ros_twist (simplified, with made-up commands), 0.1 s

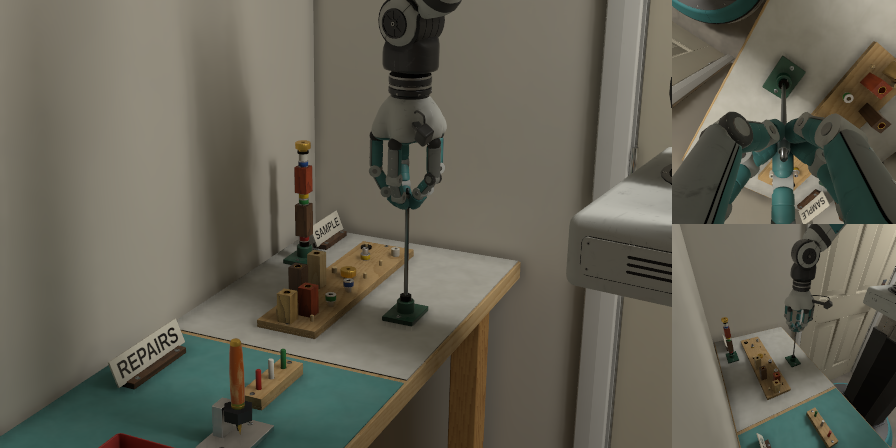R 510 -60 184, 0 0 -100, 97 -22 0, 10, tips 0 -12 146, 11 -3 146, 8 11 146, -9 11 146, -13 -4 146. Camera -236 1257 683, 52 -79 -34, -84 -55 0

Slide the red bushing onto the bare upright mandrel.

twist: {linear: {x: 0.007, y: -0.002, z: -0.184}, angular: {x: 0.00, y: 0.00, z: 0.00}}
gripper: {position: 0.000}
thumb: {thumb_x: 0.000, thumb_y: 0.000, thumb_z: 0.000}
index: {index_x: 0.000, index_y: 0.000, index_z: 0.000}
middle: {middle_x: 0.000, middle_y: 0.000, middle_z: 0.000}
ring: {ring_x: 0.000, ring_y: 0.000, ring_z: 0.000}
little: {little_x: 0.000, little_y: 0.000, little_z: 0.000}
